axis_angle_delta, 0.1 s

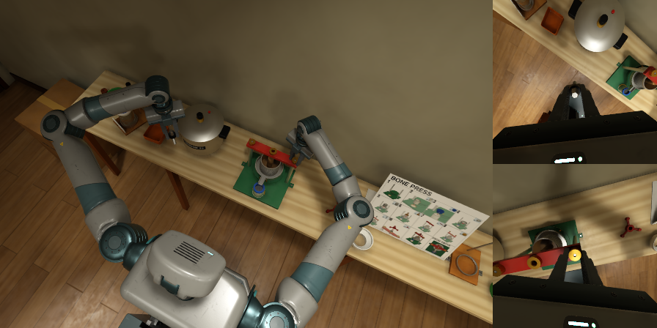R 715 -89 257, 0 0 -100, -34 -94 0, 29. L 501 379 410, 0 0 -100, 71 -71 0, 27. Base. Camera 44 -126 1411, 42 17 -89, 45 -89 5

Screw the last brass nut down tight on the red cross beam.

right position: 0.0 -0.1 0.0; rotation: 0.00 0.00 -1.00 36.8; gripper: 2.3
left position: 0.0 0.0 0.0; gripper: 2.0
base: 0.0 0.0 0.0
